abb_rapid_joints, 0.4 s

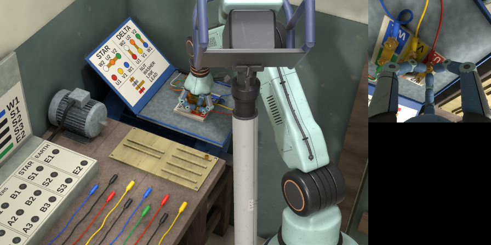R joints -7 30 88 -1 51 -131, 529 63 28, 1 0 -100, -74 67 0, 15, tips 0 -16 133, 14 8 133, -13 8 133. Torso joints 166. Base. Camera -847 685 1344, 68 -28 -67, -37 -93 2
MoveAbsJ [-6.5,30.4,87.6,-1.3,50.5,-130.8], vmax, fine, tool0;
g_MoveTo 15.4;
Set_thumb [0.0,-15.9,132.6];
Set_index [13.7,8.0,132.6];
Set_middle [-13.4,7.5,132.9];
Set_torso [165.8];
Set_base [0.0,0.0,0.0];

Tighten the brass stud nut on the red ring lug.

MoveAbsJ [-6.6,30.3,87.7,-1.5,50.4,-131.3], vmax, fine, tool0;
g_MoveTo 6.0;
Set_thumb [0.0,-10.9,132.6];
Set_index [9.7,5.0,132.6];
Set_middle [-8.4,5.5,132.9];
